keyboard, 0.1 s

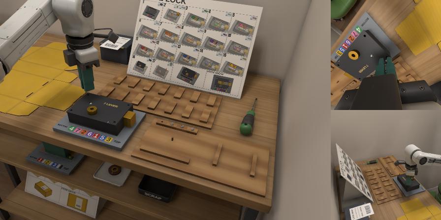R -208 427 681, 1 100 0, -61 1 79, 8. Base. Camera 1368, 2 60 80, 100 -4 0

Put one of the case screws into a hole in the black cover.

> a1 f3 x8
